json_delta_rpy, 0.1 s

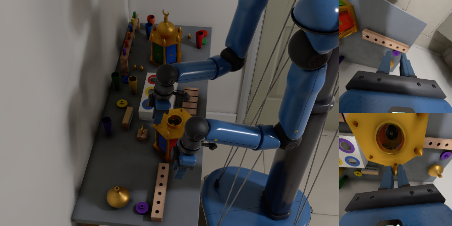R 469 -43 185, 18 0 -98, 0 100 0, 16. L 431 214 187, 24 0 -97, 6 100 2, 27. Base. Camera 592 1054 1404, -11 -67 -73, -99 16 0

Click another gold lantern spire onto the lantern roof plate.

{"right": {"position": {"x": 0.0, "y": 0.0, "z": -2.0}, "grip": 0.00}}
